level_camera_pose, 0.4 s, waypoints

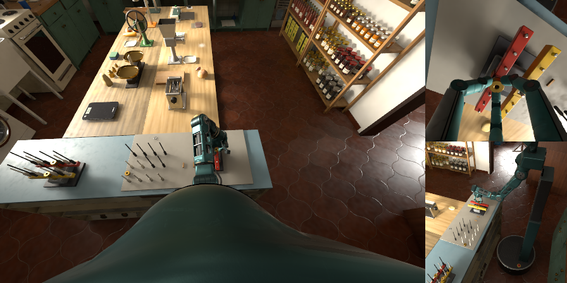R 22 746 416, 1 100 0, -100 1 -2, 20, tips 0 -16 151, 16 9 152, -18 10 153. Base. Camera 863, 0 85 53, 100 0 0
R506687354501600500400501498020t500500500i500500500m500500500 B500500500

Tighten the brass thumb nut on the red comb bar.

R506687354501600500400501498005t500521487i469484478m534481475
